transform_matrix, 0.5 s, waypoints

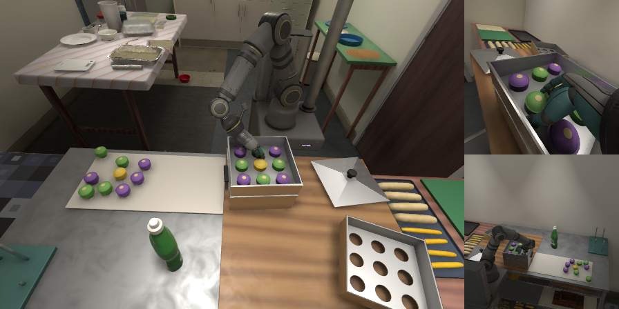R 321 -130 998, -26 42 -87, 85 53 0, 37, tips 13 5 105, 13 73 106, 5 37 60. Base. Camera 864 -237 1554, -69 2 -73, -2 100 4
matrix: -0.459 0.850 -0.260 0.321 0.737 0.527 0.423 -0.130 0.497 0.002 -0.868 0.998; gripper: 0.037; thumb: 0.013 0.005 0.105; index: 0.013 0.073 0.106; middle: 0.005 0.037 0.060
base: 0.000 0.000 0.000

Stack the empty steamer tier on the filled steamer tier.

matrix: -0.459 0.850 -0.260 0.322 0.737 0.527 0.423 -0.129 0.497 0.002 -0.868 1.049; gripper: 0.038; index: 0.013 0.074 0.106; middle: 0.005 0.037 0.063
